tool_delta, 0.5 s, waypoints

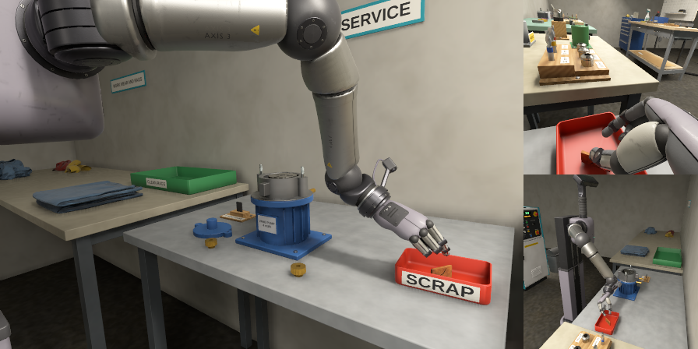R 297 225 517, 67 73 12, 18 -1 -98, 9, tips 13 24 104, 13 54 105, 5 38 61, -8 34 55. Base. Camera 292, -1 15 99, 100 5 0

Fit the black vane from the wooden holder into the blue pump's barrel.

R543367445530484463499t500500500i500500500m500499501r500500500 B500500500
